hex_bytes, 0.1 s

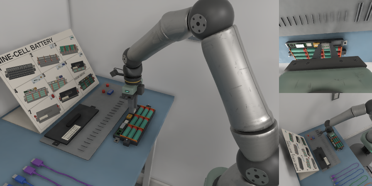R 13 539 717, 6 99 -9, 36 6 93, 27. Camera 1379, 4 54 84, 100 -8 0

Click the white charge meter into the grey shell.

80380381A800800800D67
